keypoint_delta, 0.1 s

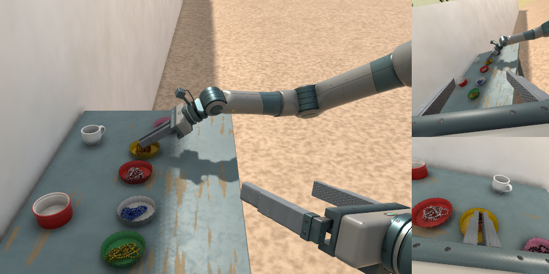R -202 613 984, -85 52 -6, -7 0 100, 9. L 114 336 402, -51 27 81, 84 32 43, 128. Camera 1472, 0 52 86, 100 1 0

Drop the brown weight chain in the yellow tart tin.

R500510500499499509501499490 L500500500500500500500500500
